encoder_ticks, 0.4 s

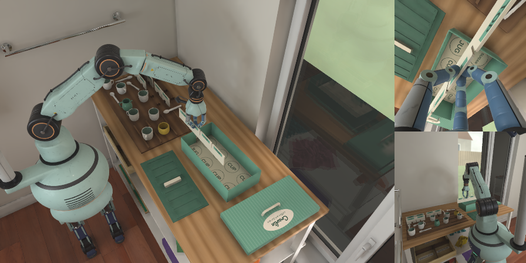R joints 110 49 71 6 65 -26, -225 -577 178, -1 5 -100, 6 -100 -5, 0, tips 0 -9 146, 5 5 146, -6 5 145. Torso joints 281. Base. Camera -1138 -50 1274, 58 -34 -73, -51 -86 0
3295,2608,2855,2118,2790,1751,0,0,-9,146,5,5,146,-6,5,145,281,0,0,2048

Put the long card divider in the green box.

3354,2784,2535,2101,2932,1706,20,0,13,133,-18,-11,125,18,-10,126,281,0,0,2048
